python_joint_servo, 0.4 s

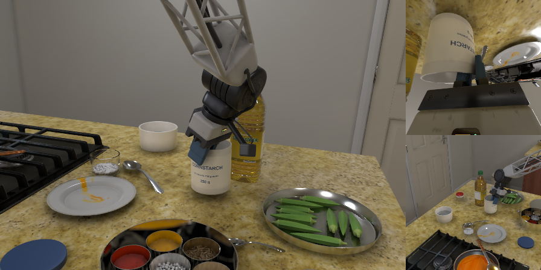R joints 4 15 18 92 29 52 89, 900 9 104, 14 37 -92, -93 36 0, 11. Camera 215 -189 376, 92 26 -30, 28 -96 4
arm.servo_j([0.072, 0.269, 0.311, 1.602, 0.507, 0.902, 1.557])
arm.gripper.move(0.011)

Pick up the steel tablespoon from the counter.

arm.servo_j([0.031, 0.257, 0.282, 1.614, 0.160, 0.953, 1.817])
arm.gripper.move(0.007)
